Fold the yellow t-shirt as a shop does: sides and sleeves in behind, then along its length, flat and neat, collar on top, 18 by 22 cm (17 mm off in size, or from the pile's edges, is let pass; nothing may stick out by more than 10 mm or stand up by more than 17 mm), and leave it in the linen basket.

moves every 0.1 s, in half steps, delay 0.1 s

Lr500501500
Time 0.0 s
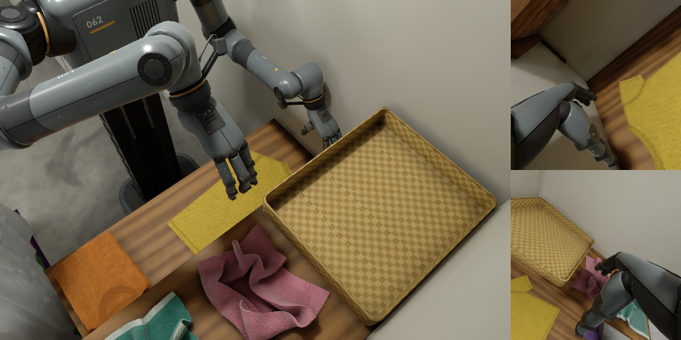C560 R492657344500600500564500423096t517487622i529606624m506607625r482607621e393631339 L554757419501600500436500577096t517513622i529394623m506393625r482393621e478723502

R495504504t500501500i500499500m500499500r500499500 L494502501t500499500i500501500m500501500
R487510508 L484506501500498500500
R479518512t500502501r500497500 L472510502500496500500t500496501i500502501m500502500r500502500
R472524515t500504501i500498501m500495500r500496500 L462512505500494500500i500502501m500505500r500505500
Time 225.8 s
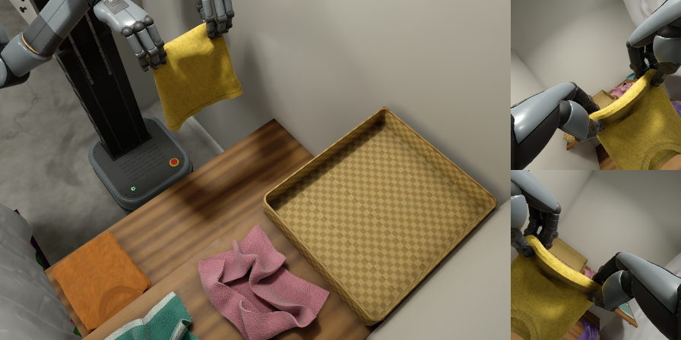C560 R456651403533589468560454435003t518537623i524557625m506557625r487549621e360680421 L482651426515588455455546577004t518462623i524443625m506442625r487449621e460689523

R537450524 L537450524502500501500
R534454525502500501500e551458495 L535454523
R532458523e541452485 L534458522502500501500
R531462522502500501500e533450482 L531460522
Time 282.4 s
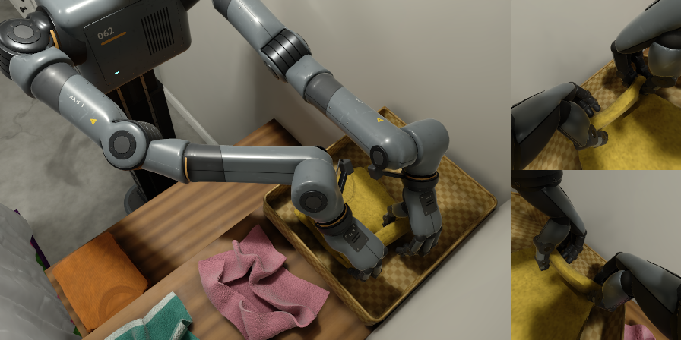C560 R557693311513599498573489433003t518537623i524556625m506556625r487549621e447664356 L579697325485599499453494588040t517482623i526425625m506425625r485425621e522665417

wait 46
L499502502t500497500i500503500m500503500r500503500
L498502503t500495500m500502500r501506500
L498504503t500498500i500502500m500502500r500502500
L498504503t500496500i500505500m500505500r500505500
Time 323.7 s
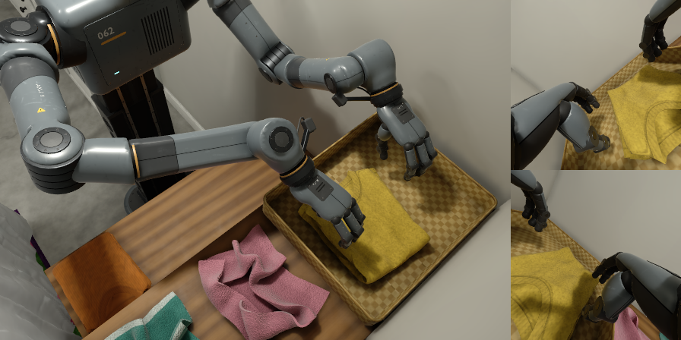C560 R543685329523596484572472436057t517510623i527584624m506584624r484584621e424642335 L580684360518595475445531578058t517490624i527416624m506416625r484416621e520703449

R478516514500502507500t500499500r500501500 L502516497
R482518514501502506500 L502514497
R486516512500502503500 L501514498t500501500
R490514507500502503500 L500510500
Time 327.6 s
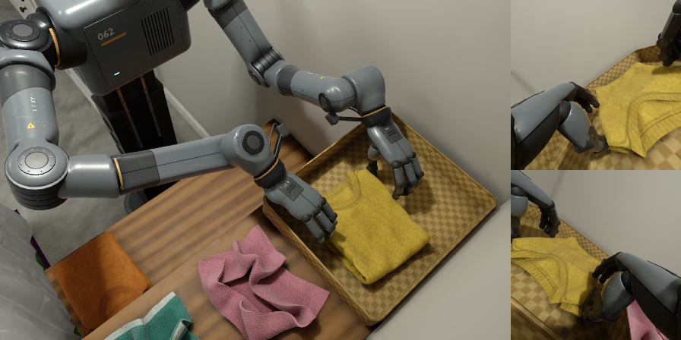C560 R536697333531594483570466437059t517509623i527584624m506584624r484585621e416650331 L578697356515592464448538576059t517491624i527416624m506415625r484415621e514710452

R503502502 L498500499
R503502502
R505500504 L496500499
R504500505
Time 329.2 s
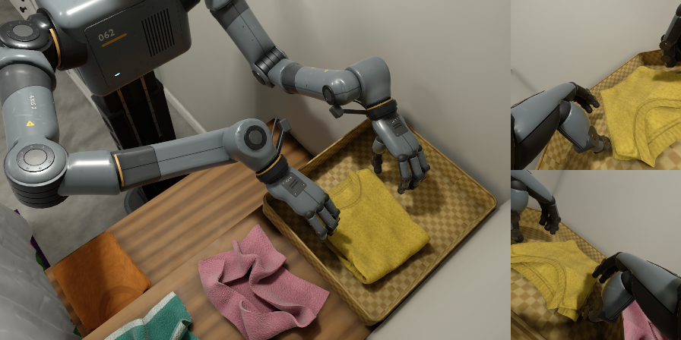C560 R536691333528595483570468436059t517509623i527584624m506584624r484585621e417647332 L580690357515593467447536577059t517491624i527416624m506415625r484415621e517707450

R498482496e500482500 L506482505
Re500494500
hold
hold
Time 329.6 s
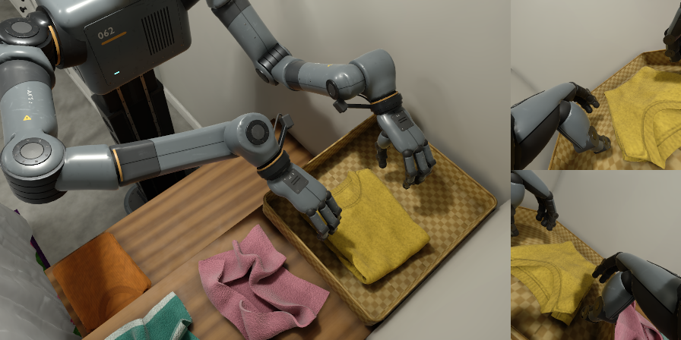C560 R536689332526595483570469436059t517509623i527584624m506584624r484585621e418644332 L581688358516594469447535577059t517491624i527416624m506415625r484415621e518705450

R500512500503496492500 L501514498492504504500
R498526499506494485500 L502526497487506508500
R496532499509494484500 L501532496487506511500
R496528499509494484500 L499530494490504510500
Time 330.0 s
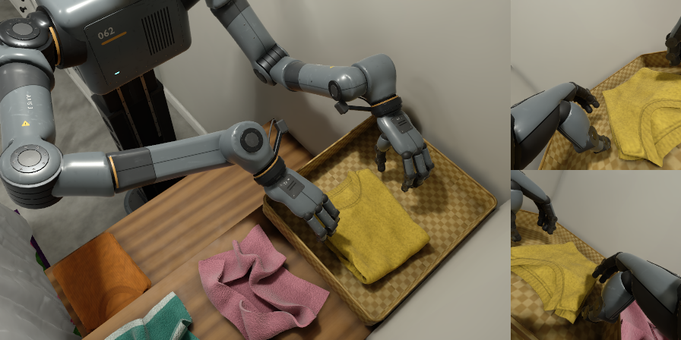C560 R536692332533593486570466437059t517509623i527584624m506584624r484585621e415648331 L581692357511592463448538577060t517491624i527416624m506415625r484415621e517707451

R497524498508496489500 L501524496493504507500
R498518499507496493500 L498518496496502505500
R503510502 L496510495
R505506504501500498500 L494506495
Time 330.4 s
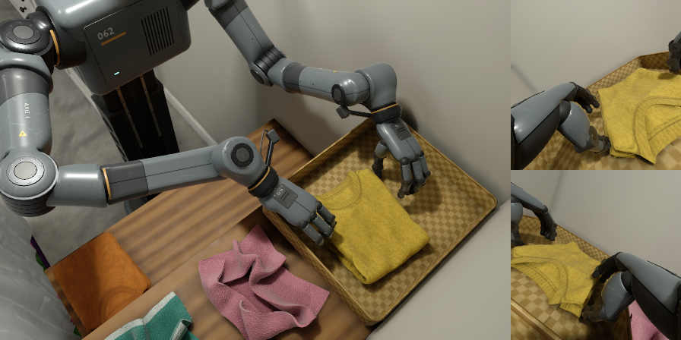C560 R536697332540591493569465437059t517509623i527584624m506584624r484585621e411653330 L580697356506591459448538576060t517491624i527416624m506415625r484415621e515708452

R507500507 L492502494
R507500507 L492500494
R507498507 L492500494
R506500505 L492500494
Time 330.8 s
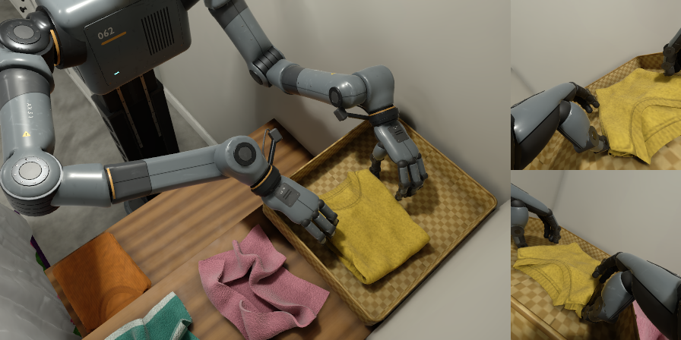C560 R537697334540591493569464437059t517509623i527584624m506584624r484585621e413655330 L579697355506591459448538576060t517491624i527416624m506415625r484415621e514709451

R508500506 L492500494
R508500506 L491500496
hold
L498500499
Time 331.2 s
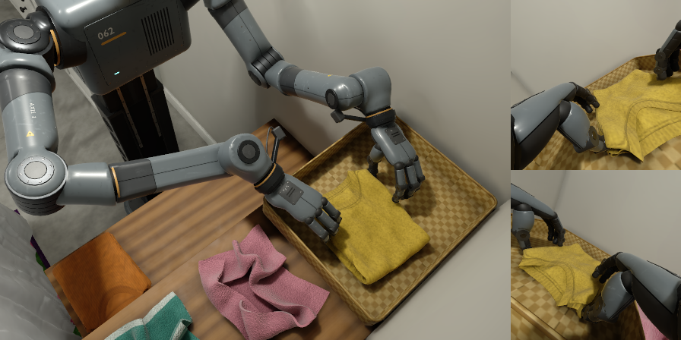C560 R539697335540591493569464437059t517509623i527584624m506584624r484585621e414655331 L577697354506591459447538576059t517491624i527416624m506415625r484415621e513709451

R497496500 L500496500
R498494499 L502494501
R497490498497500500500 L504490505501500498500
R494486495494502505500 L507486507502500497500
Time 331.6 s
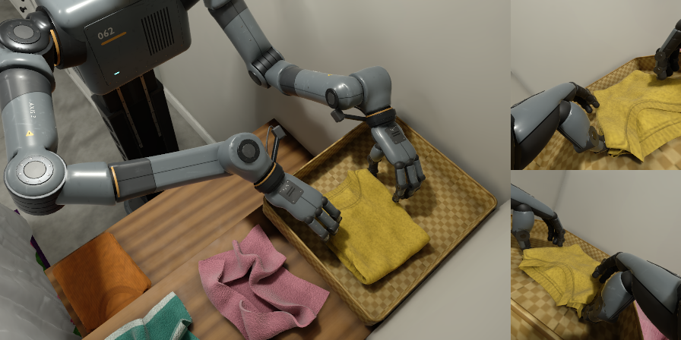C560 R538696334540591492569464437059t517509623i527584624m506584624r484585621e414654331 L577696354506591459448538576060t517491624i527416624m506415625r484415621e514709451

R492480494492504511500e504468501 L509478509505498494500
R492474494492506514500e513460502 L510472510509494491500
R493466493491506516500 L512464511511494491500
R493466493493506517500 L510464510513494489500
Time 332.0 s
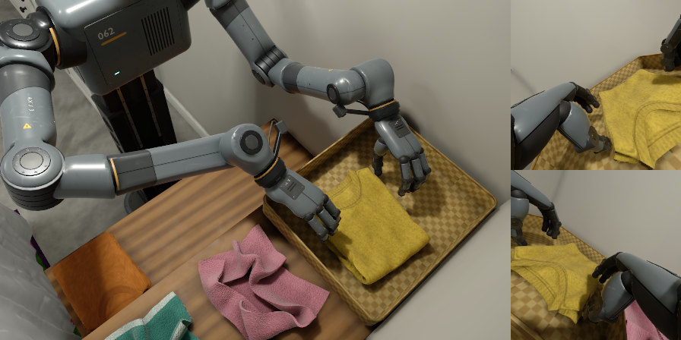C560 R536691333531594485570467437059t517509623i527584624m506584624r484585621e416647331 L580690356512593464447537577060t517491624i527416624m506415625r484415621e517706450

R495480496496504512500 L505480506
L502492501504498498500
hold
hold
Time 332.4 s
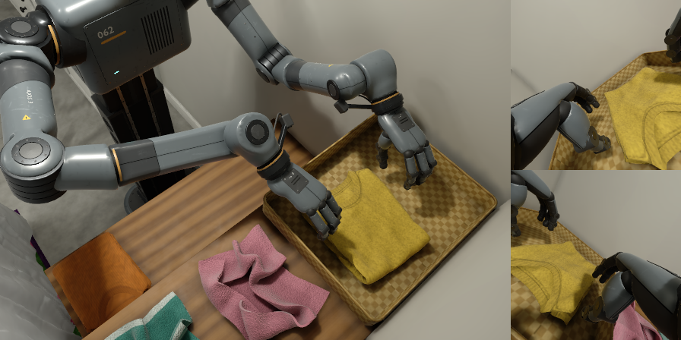C560 R536688332526595483570469436059t517509623i527584624m506584624r484585621e417644332 L581687357516594469447535577060t517491624i527416624m506415625r484415621e519704449

R505496494498500499500t500501500i500499500m500499500r500499500 L499496494498500499500i500501500r500501500
R510492490t500503500i500497500m500497500r500497500 L501490488t500496500i500503500m500501500r500503500
R514490488497500498500t500505500m500499500 L502488484497500498500t500498500m500502500r500502500
R516490484495500496500t500502500m500498500 L504488481t500497500m500501500r500504500
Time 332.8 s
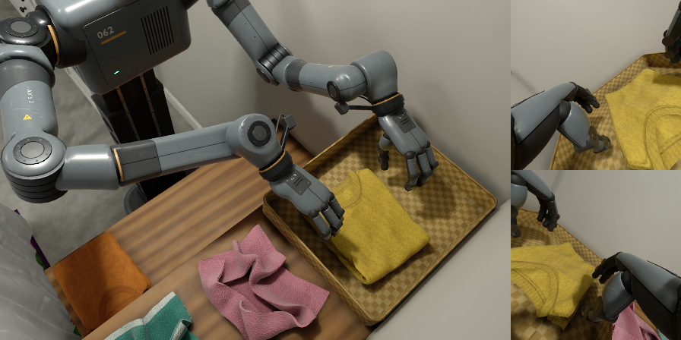C560 R538687330527595482570468436055t517511623i527582624m506583624r484583621e419644332 L581686355517593467447536577056t517489624i527418624m506416625r484417621e519703448

R518490481495500496500t500501500r500497500 L505490476497500498500t500493500i500504500m500503500
R521488478496500495500t500505500i500496500m500498500r501494500 L504490474495500496500t500496500i500505500m500505500r500504500
R522488476495500494500i500495500m500496500r500496500 L505490472496500495500t500496500i500505500m500505500r500504500
R524490478495500494500i500495500m500495500r500495500e513498507 L505490472496500495500t500496500i500505500m500505500r500505500
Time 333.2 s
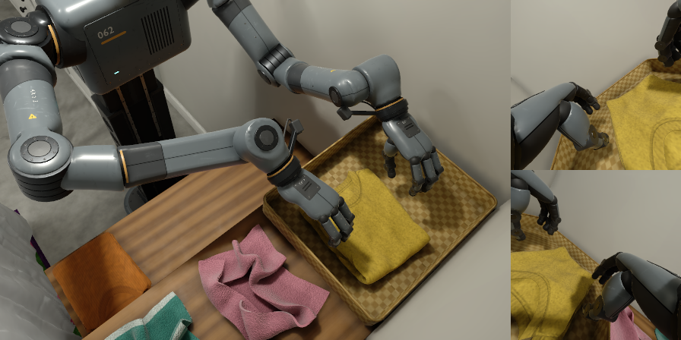C560 R542684325530593478569463438048t517516623i526579625m506581624r485578621e421645333 L582684350519592465448539576047t517485624i526423624m506421625r485422621e520701445

R525494476494502495500t500504500i500495500m500495500r500495500e519498508 L507490470495500496500i500505500m500505500r500505500e501492481
R527494473494502495500i500495500m500495500r500495500e517502507 L508494469495500496500t500496500i500504500m500505500r500505500
R527496473495500494500t500503500i500496500m500495500r500495500 L509494467495500496500t500496500i500504500m500505500r500505500
R526502474494500495500t500506500i500496500m500493500r500495500 L509502470496498495500t500494500i500504500m500505500r500505500
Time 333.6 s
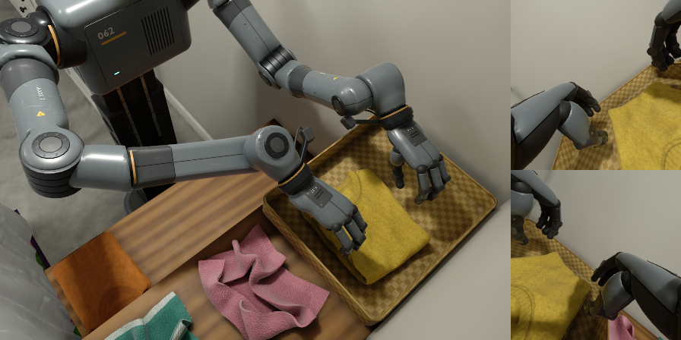C560 R548683320533591474567458439038t517519623i526573624m506574624r485572621e425645335 L584682343521590462449543575037t517480624i526428624m506427625r485428621e520699441

R527500473494500495500t500509500i500496500m500495500r500495500 L511500468496498495500t500496500i500504500m500505500r500505500
R527504473495502496500t500506500i499493500m500494500r500495500 L511504468496500495500t500494500i500504500m500505500r500505500
R526508474495502496500i500496500m500495500r500495500 L509506470496500495500i500504500m500505500r500505500
R525510476t500505500i499494500m500493500r500495500 L510508473496498495500t500493500i499506500m500505500r500505500
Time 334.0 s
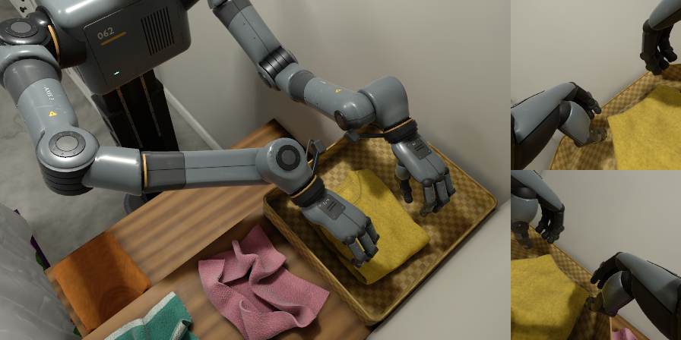C560 R554684314535589470566454440024t517526624i525567625m506567624r486566621e430648338 L587683336525588460451547573025t517474624i525433624m506433625r486434621e520696437

R524512478497500498500t500503500r500495500 L509510474i500504500m500505500r500505500
R521514481494500498500t500504500i500495500m500495500r500495500 L508512476497498498500t500495500i500504500m500505500r500505500
R517514483t500504500i500495500m500495500r500495500 L508510479498498496500t500495500i500504500m500505500r500505500
R514512483497502498500t500504500i500495500m500495500r500495500 L508512481498500496500t500495500i500504500m500505500r500505500
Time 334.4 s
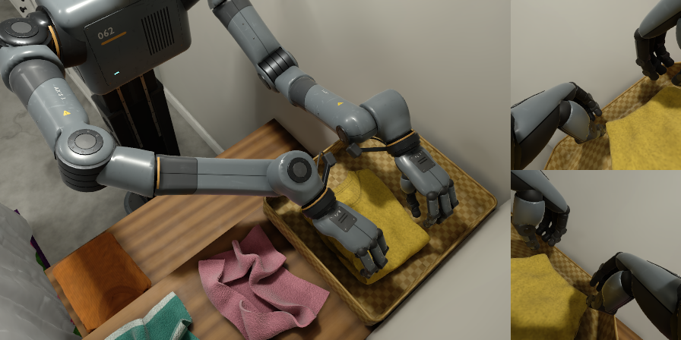C560 R559687309536588468565452441014t517531624i525561625m506560625r486560621e435651341 L589685330528587459451549572013t517468624i525438625m506439625r486440621e520694434

R512510487t500504500i500495500m500495500r500494500 L506510485t500495500i500505500m500505500r500505500
R513510489498500499500t500504500i500495500m500495500r500494500 L505510486498500499500t500495500i500505500m500505500r500505500
R507514493t500505500i500495500m500495500r500495500e510504507 L504516491t500495500i500505500m500505500r500505500
R504520495498500499500t500505500i499495500m500495500e504506505 L502526494t500495500i500505500m500505500r500504500
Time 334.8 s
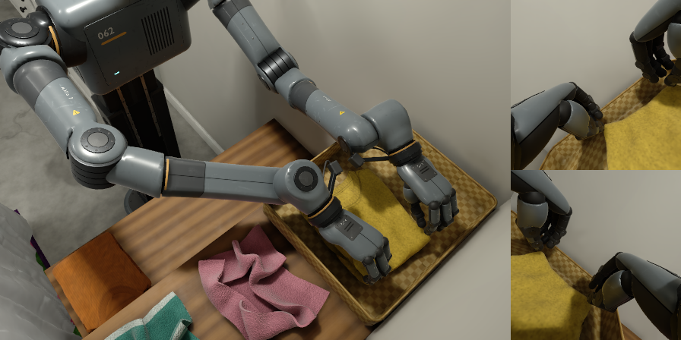C560 R561690307536587467564451442002t517536624i524555625m506554625r487553621e437653343 L590688327529586458451550571001t517462624i524444625m506445625r487446621e519694433

R502522497t500505500i500496500m500497500 L501530496m500502500
R501524498t500505500 L502526497t500495498i500503499m500502499r500503500
R500522500t500503499i500497499m500499499 L500524500t501490497i500506498m500503499r500504500
R499520502t501507498i500494498m500497499r500496500 L500520500t501486495i499508497m500505498r500504500
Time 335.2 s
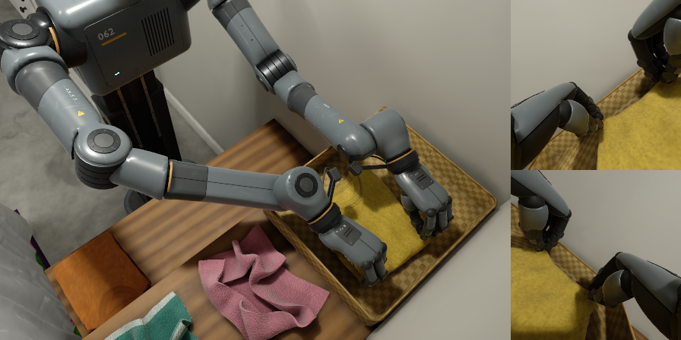C560 R562694306537587466564450442000t517540624i524553625m506551625r487552621e438655344 L591693327529586458451550571000t517459623i524447625m506448624r487449621e519695433

R500516500t501511496i499491497m500495498 L500516500
R501510498t501513495i499491497 L500510500
R502504497 L502506497
R504502495 L504502495
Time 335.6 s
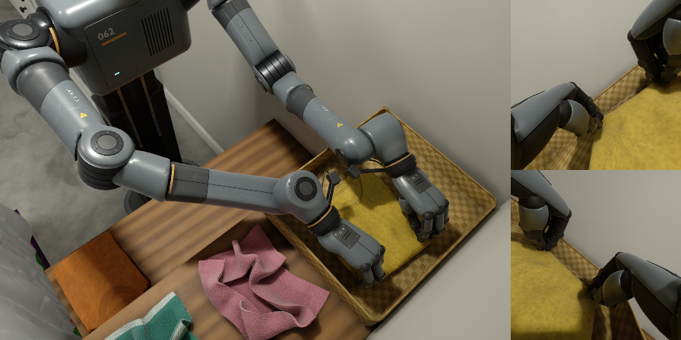C560 R562697306537587466564450442000t516542623i524551625m506549624r487548621e439657345 L591696326529586458451550571000t516456623i524447625m506449624r487452621e518696433

R504500495 L504500495
R504500495 L504500495
R504500495 L505498494
R505500496 L504498495
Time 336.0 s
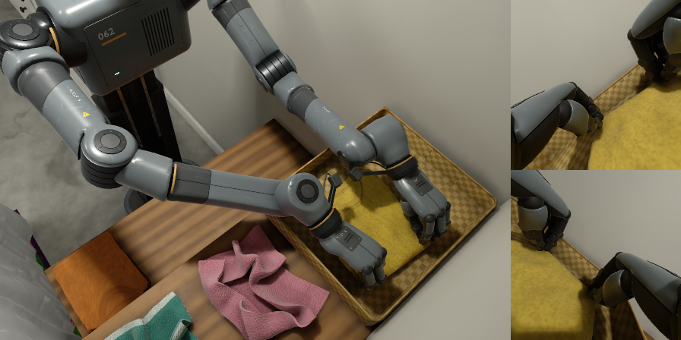C560 R563697305537587466564450442000t516542623i524551625m506549624r487548621e440657346 L592696325528586458452550571000t516457623i524447625m506449624r487453621e518694432

R504498495 L504500498
hold
L501500498
R500500500
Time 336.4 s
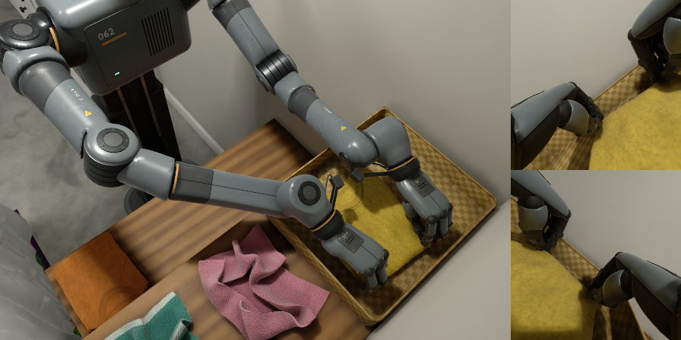C560 R563697304537587466564450442000t516542623i524551625m506549624r487548621e440657347 L593696324528586458451550571000t516457623i524447625m506449624r487453621e519694432

hold
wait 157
L500498500
R500496500 L500494500
R500492500 L499490502
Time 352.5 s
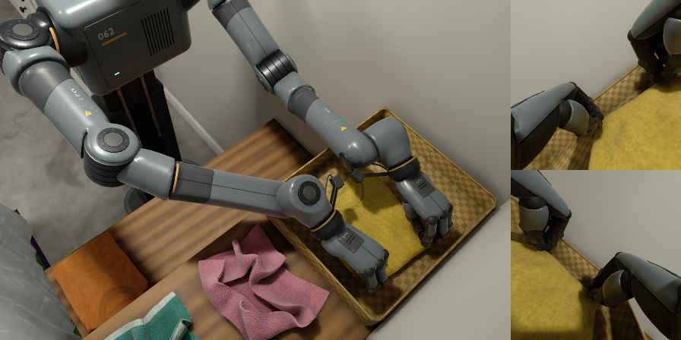C560 R563697304537587466564450442000t516542623i524551625m506549624r487548621e441657347 L593696324529586458451550571000t516457623i524447625m506449624r487453621e519693432

R499486502 L499488502
R498486503 L499486502
R496488502 L498488503
R495490504 L495490506
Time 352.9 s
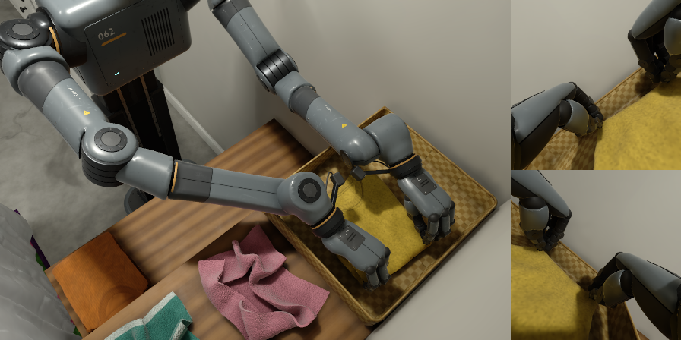C560 R563694304537587466564450442000t516542623i524551625m506549624r487548621e440656346 L592693325529586458451550571000t516456623i524447625m506449624r487453621e519693432

R493494510 L492494511
R491496516 L488496516
R488498516t502511496i499493497m500498499r500504500 L488500516r500496500
R488500516t502508497i500495497m500499499e488488489 L489500512t501496499i500503499m500501500
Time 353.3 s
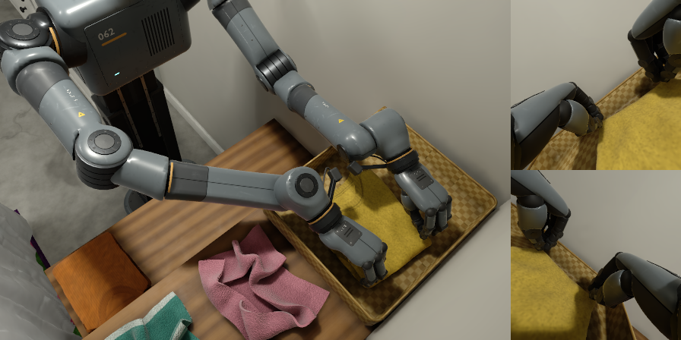C560 R561693307537587466564450442000t516542623i524551625m506549624r487549621e438655344 L590692328529586458451551571000t516456623i524447625m506449624r487452621e518696434

R491504509t501502499i500499499m500501500r500503500e495494494 L493506507t501499499i500502499
R496508502 L496510505
R499514502t500502499 L499514502t500498499
R500514503 L500516500t500497499
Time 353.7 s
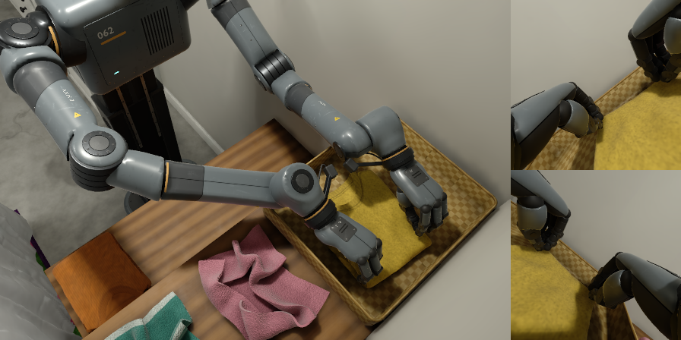C560 R560695308537587466564450442000t517541623i524552625m506551624r487551621e436655343 L589694329529586458451551571000t517458623i524447624m506449625r487449621e517697435

R500512503t501504499i500496499m500497500r500496500 L500514500t501492498i500504499m500502499r500504500
R499512502t501509497i499493498m500496499 L499510502t502487495i499507497m500503498
Rt502513496i499491497m500496498 L499506502i499508497
Lt502488496
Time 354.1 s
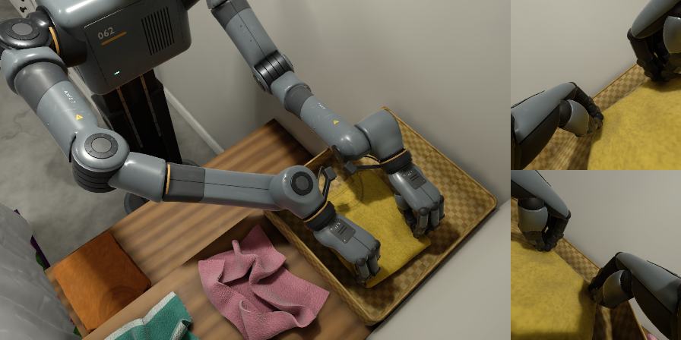C560 R560697308537587466564450442000t516541623i524551625m506549624r487548621e437657343 L589697329528586458451551571000t516456623i524447624m506449624r487452621e517698436

Rt502512496
hold
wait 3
R501500498 L501498498
R502500497 L502500497
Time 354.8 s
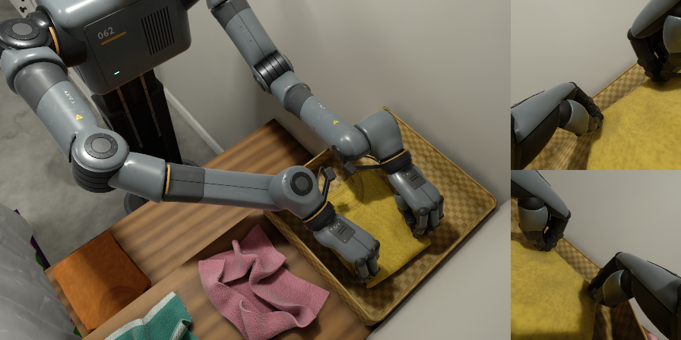C560 R560697308537587466564450442000t516542623i524551625m506549624r487548621e437657343 L589697329528586458451550571000t516456623i524447625m506449624r487453621e517698436

R502500497 L504500495
R502500494 L504500495
R504500495 L502500494
R504500495 L502500494
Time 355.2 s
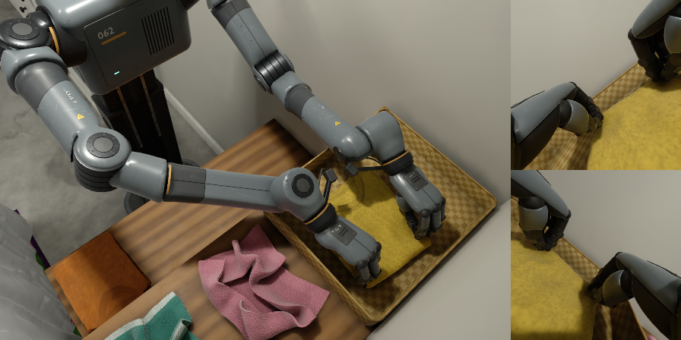C560 R561697307537587466564450442000t516542623i524551625m506549624r487548621e437657344 L590697328528586458451550571000t516456623i524447625m506449624r487453621e517697435

R502500497 L504500495
R502500497 L504500495
R502500497 L504500495
R502500497
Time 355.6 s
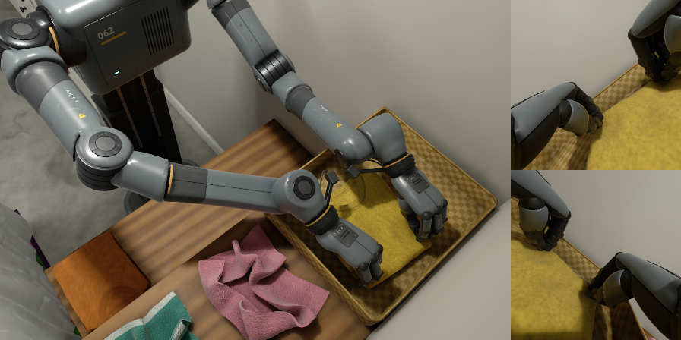C560 R561697306537587466564450442000t516542623i524551625m506549624r487548621e438657344 L591697327529586458451550571000t516456623i524447625m506449624r487453621e518696434

L501500498
L501500498
hold
hold
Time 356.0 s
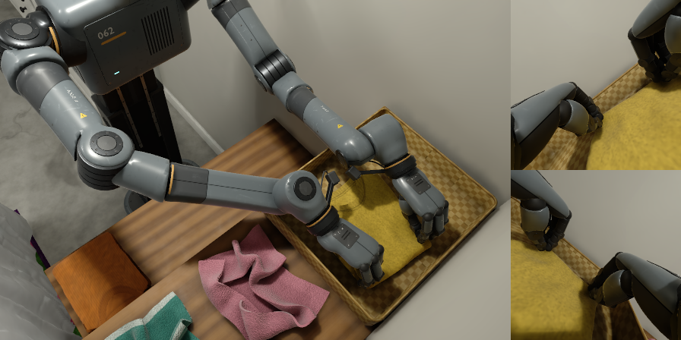C560 R562697306537587466564450442000t516542623i524551625m506549624r487548621e438657345 L591697326529586458452550571000t516456623i524447625m506449624r487453621e518695433

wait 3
L500502500
R501502498 L500504500
L500504500
R500504500 L501504498
R501502498
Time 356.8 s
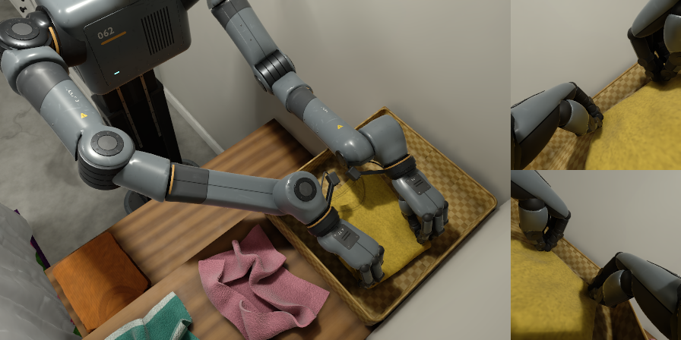C560 R562698306537587466564450442000t516542623i524551625m506549624r487548621e439657345 L591697326529586458451550571000t516456623i524447625m506449624r487453621e518695433

L501500496
R501500498 L501500496
R502500497 L504500495
L504500495
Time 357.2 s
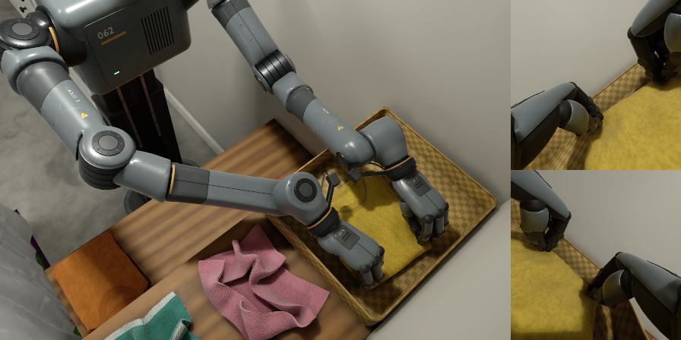C560 R562698305537587466564450442000t516542623i524551625m506549624r487548621e439658345 L592698325528586458451550571000t516456623i524447625m506449624r487453621e518695433

R502500497 L504500495
R502500497 L504502495
R502500497
L502500497
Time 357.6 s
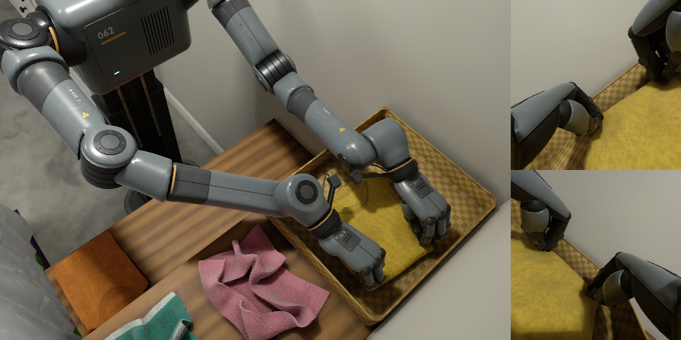C560 R562698305537587466564450442000t516542623i524551625m506549624r487548621e440658346 L592698324529586458452550571000t516456623i524447625m506449624r487453621e518694432

hold
hold
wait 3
R500496500 L500496500
R500490500t502508497i499493497m500497499 L500492500t501492497i499506498m500503499
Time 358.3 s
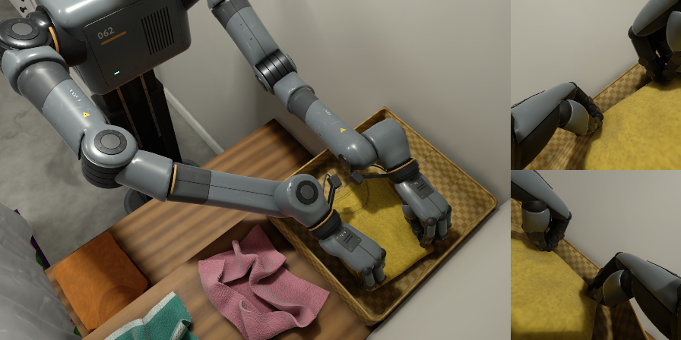C560 R562697305537587466564450442000t516542623i524551625m506549624r487548621e440658346 L592697324529586458452550571000t516456623i524447625m506449624r487453621e518693432

R500486500t501505498i500495498m500498499 L500486500t501494498i500505498m500502499
R500484500t501504499i500496499m500498500 L500484500t501496499i500504499
R502480501t501503499m500499500 L498480499t501497499i500503499m500501499
R502478501i500497499 L498478499t501497499
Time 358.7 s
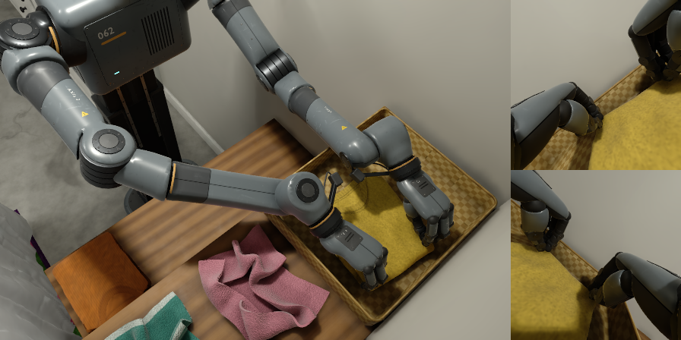C560 R563695304537587466564450442000t516541623i524551625m506549625r487548621e439657345 L592695324528586459451550571000t516457623i524447625m506449624r487453621e519693432

R498476503502500501500t501501499i500499499m500501499r500502500 L499476502t501499499i500501499m500499500r500498500
R495476504t501501500i500502500m500503500r500505500e493478493 L498476506502500501500t500502500i500500499m500498500r500495500
R490476507504498501500t501494500i501510500m500508500r499514501 L496476509502500504500t500508500i501494500m500492500r499489500
R485474514506498502500t501500500i501506500m500504500r499506500 L494476515502502504500t500504500i500498500m500496500r499493500
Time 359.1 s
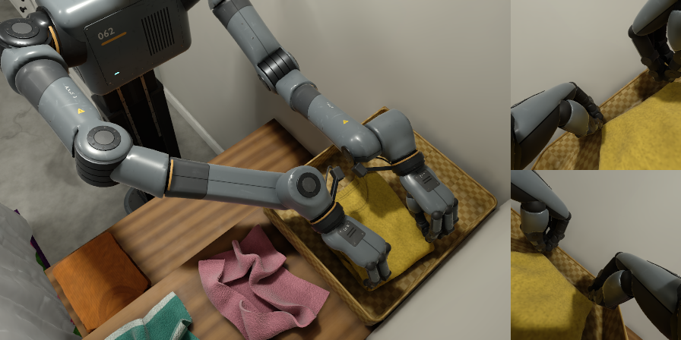C560 R562689306537587468565451441000t516538624i524552625m506552624r487553621e438652344 L592689325527587459451549572000t517460623i524445624m506446624r487448621e520692431

R479476519506498502500t500495500i501509499m500508500r499508500 L491476523502502504500t500508500i501493500m500493500r499491500
R478480524506498502500t500499500i500503500m500503500r500501499 L490480527504502505500t500503500i500498500m500497500r500496500
R478486524506498502500t500493500i501507500m500508500r499506500 L492484529503502507500t500508500i501492500m500492500r499492500
R478492524506500502500t500497500i500502500m500503500r500502500 L492490529501502506500t500503500i500497500m500497500r500497500
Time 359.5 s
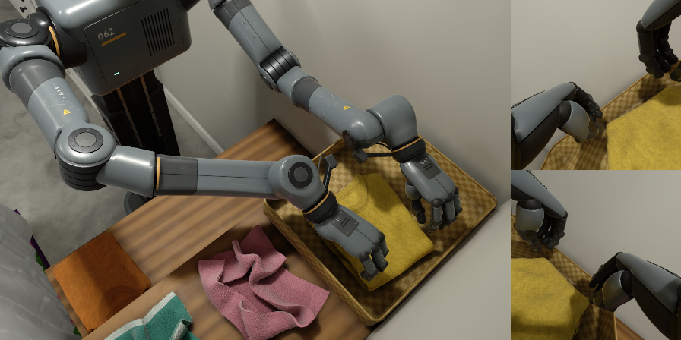C560 R557685310536589472566455440008t517534624i525559625m506559624r486560621e433649340 L590685331524589460450546573011t517466623i525440624m506439624r486439621e521693434

R476496522505500504500t500493500i501507500m500507500r499507500 L491496530502502504500t500508500i501493500m500493500r499493500
R475498524505498504500t500498500i500502500m500502500r500502500 L491498530504502505500t500503500i500498500m500498500r500498500
R472498525506498502500t500493500i501507500m500507500r499507500e476484485 L491496533504500505500t500508500i501493500m500493500r499493500e501506508
R471498526508498503500t500498500i500502500m500502500r500502500 L491496536504500505500t500503500i500497500m500498500r500498500e500510520
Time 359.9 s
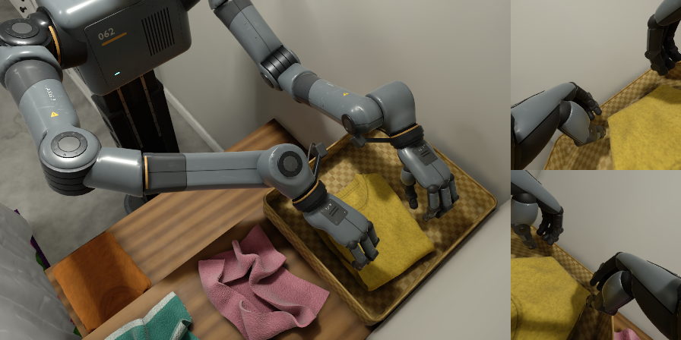C560 R552685316535591476567458439019t517529623i525565625m506565624r486565621e427647336 L588684337520590462449543575023t516473623i525434624m506433624r486433621e521695437

R471496526506500505500t500493500i501507500m500507500r499507500 L490496535501502506500t500507500i501493500m500493500r499493500
R473498527505500504500t500498500i500502500m500502500r500502500 L490498535501502506500t500502500i500498500m500498500r500498500
R477498525506498502500t500493500i501507500m500507500r499507500 L491498533504502505500t500507500i501493500m500493500r499493500
R476500522506498502500t500498500i500502500m500501500r500501500 L492500531504502505500t500503500i500498500m500498500r500498500
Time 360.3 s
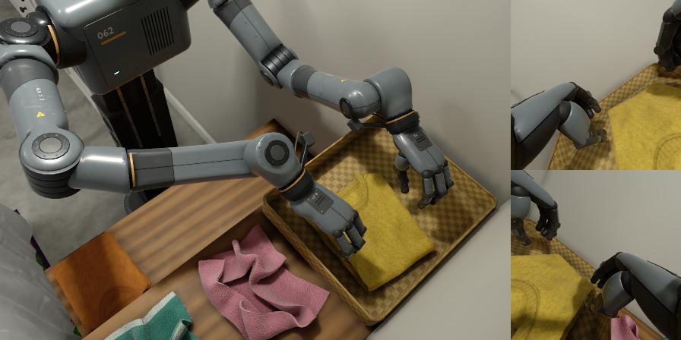C560 R546684321533592480569462438030t517524624i526570625m506571624r485571621e423645334 L586684345516591463448540576034t516478623i526428624m506428624r485428621e521698442

R478500521505500504500t500493500i501507500m500506500r499506500 L492500529502500504500t500508500i501493500m500493500r499493500
R479502519505500504500t500498500i500502500m500502500r500502500 L491502526503500502500t500502500i500498500m500498500r500498500
R480506520t500493500i501506500m500507500r499507500 L491502523t500507500i501493500m500493500r499493500
R482508519502500504500t500498500i500501500m500502500r500502500 L492506524503500502500t500502500i500498500m500498500r500498500
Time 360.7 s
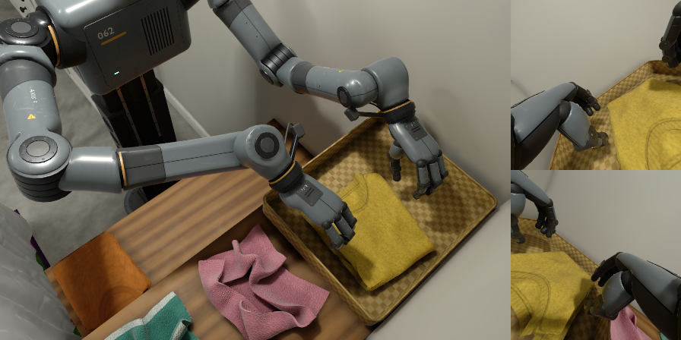C560 R541685326531594483569466437041t517519624i526576625m506576624r485576621e419644333 L584684350515592464448538577046t516484623i526422625m506422624r485422621e521700445

R484508518502500504500t500493500i501506500m500506500r499506500 L494508523t500506500i501495500m500494500r499494500
R487508515t500498500i500502500m500501500r500501500 L494506518502500501500t501502500i500499500m500498500r500498500
R488510513502500501500t500493500i501507500m500506500r499506500 L494508515502500501500t501504500i500496500m500496500r500496500
R489508512503500502500t500498500i500502500m500502500r500502500 L493506513t500502500i500498500m500499500r500499500
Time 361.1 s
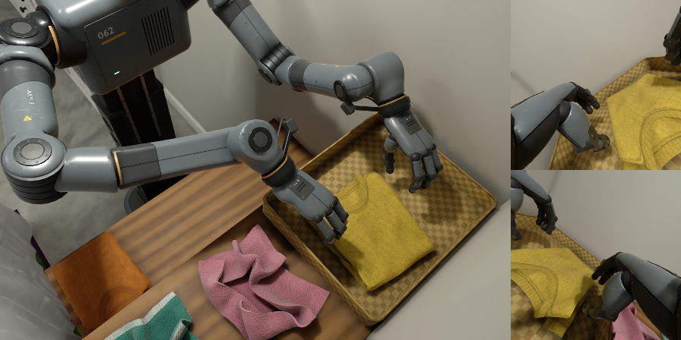C560 R538687329530594484570467436049t517514624i527580625m506580624r484580621e418645332 L583686354514593466447536577054t517488623i527419625m506418624r484418621e520702447

R491506509t500495500i500504500m500505500r500505500 L495506511502500501500t500503500i500497500m500497500r500497500
R493504507e496490499 L496504509
Ri500502500e496492499 L498502506
hold
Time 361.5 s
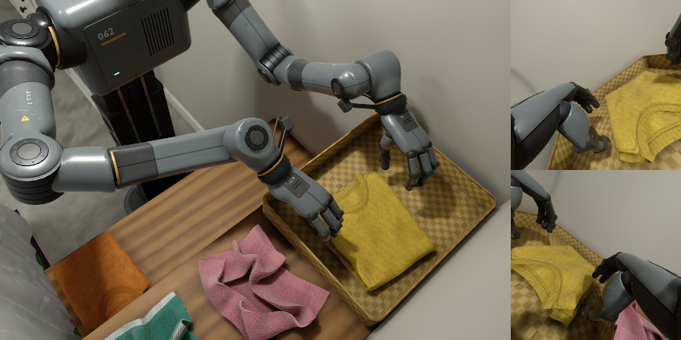C560 R537688331529595485570469436059t516509624i527584625m506585624r484585621e417644332 L582687357513593467447535577059t517491623i527416625m506415624r484415621e520705449

hold
hold
R499502504 L500504503
R500504510497500500500 L502508504497500500500
